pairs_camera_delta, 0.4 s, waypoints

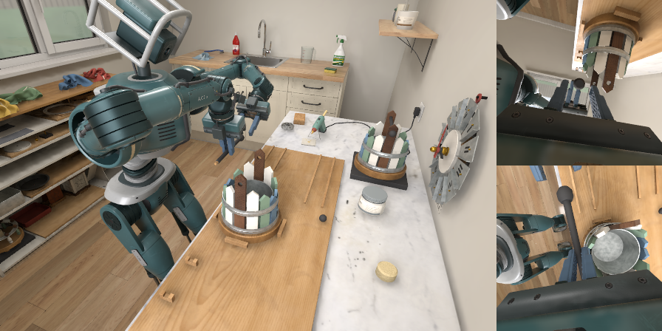R -60 -47 854, 8 70 71, 93 20 -30, 10. L -13 -118 951, -33 82 -46, 93 21 -30, 40. Base. Camera 1501, 2 -85 -53

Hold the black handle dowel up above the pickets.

R: position x=+0 y=+1 z=-1 rotation rx=+0.1 ry=+0.1 rz=-0.1 grip=-10 | L: position x=-3 y=+6 z=-4 rotation rx=+0.2 ry=+0.2 rz=-0.2 | base forward=+0 left=+0 turn_left=+0.0
